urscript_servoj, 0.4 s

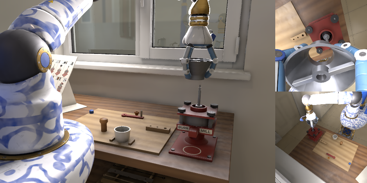R joints -13 54 -77 83 52 84 78, 505 -250 241, 0 1 -100, -78 -62 0, 56, tips 0 -37 146, 31 17 146, -31 17 146. Torso joints 532. Camera -244 -387 352, 89 41 -23, 42 -91 0
servoj([-0.2247, 0.9403, -1.3488, 1.4480, 0.9143, 1.4744, 1.3578])
rq_move(154)
set_thumb([0.000, -0.037, 0.146])
set_index([0.031, 0.017, 0.146])
set_middle([-0.031, 0.017, 0.146])
set_torso([0.532])

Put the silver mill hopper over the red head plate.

servoj([-0.1736, 1.0045, -1.2777, 1.4980, 0.9700, 1.3649, 1.3332])
rq_move(180)
set_thumb([0.000, -0.023, 0.142])
set_index([0.011, 0.009, 0.139])
set_middle([-0.011, 0.008, 0.140])
